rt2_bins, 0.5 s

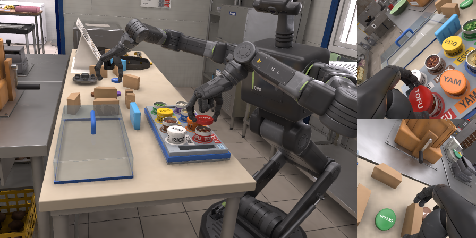R 554 -437 117, 0 1 -100, 77 -64 -1, 66, tips 15 6 124, 23 87 125, 7 87 125, -10 40 66, -22 39 60. L 459 57 110, 0 0 -100, -89 46 0, 50, tips 16 -14 124, 24 -78 125, 7 -79 125, -10 -43 56, -22 -42 51. Base. Camera 1064 731 457, -56 -74 -37, -82 57 8

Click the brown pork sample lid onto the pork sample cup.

0 131 42 127 128 128 93 80 128 128 128 128 128 128 128 128 128 128 128 128 128 128 128 128 128 128 128 128 128 162 128 128 128 128 128 128 128 128 128 128 128 128 128 128 128 128 128 128
